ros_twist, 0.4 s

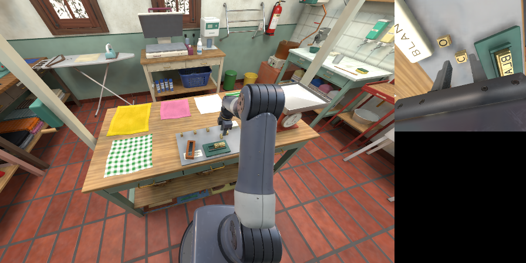R 594 20 74, 1 0 -100, -98 -18 -1, 35. Base. Camera 20 158 699, 67 3 -74, 5 -100 0

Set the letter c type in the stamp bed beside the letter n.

twist: {linear: {x: -0.001, y: 0.002, z: -0.052}, angular: {x: 0.00, y: 0.00, z: -0.02}}
gripper: {position: 0.028}
cmd_vel: {linear: {x: 0.000, y: 0.000}, angular: {z: 0.000}}
